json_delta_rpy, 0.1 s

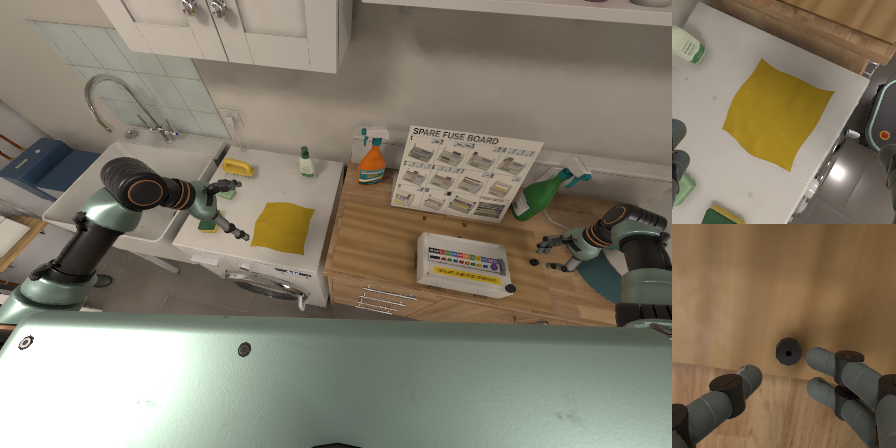R 396 -676 74, 1 0 -100, 100 3 1, 30, tips 0 -24 145, 12 23 147, -12 23 146. L 434 269 258, 35 -32 -88, -92 -31 -25, 126, tips 0 75 145, 12 -74 147, -12 -74 147. Base. Camera 119 2 760, 49 1 -87, 3 -100 0

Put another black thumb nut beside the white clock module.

{"right": {"position": {"x": 0.5, "y": 0.1, "z": -0.3}}, "left": {"position": {"x": 0.6, "y": 0.3, "z": -0.3}}, "base": {"forward": -0.7, "left": 0.0, "turn_left": 0.0}}
